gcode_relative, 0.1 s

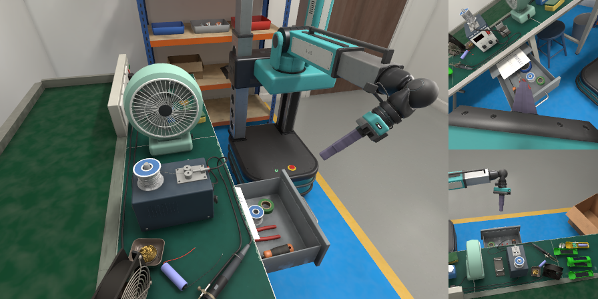R 685 -179 333, -13 -68 -72, -72 57 -40, 0. Camera 1158 -604 812, -75 19 -64, 24 97 1

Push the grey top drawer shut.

G91 G1 X-0.9 Y10.4 Z-17.3 A-2.1 B2.6 C2.6 S0.2
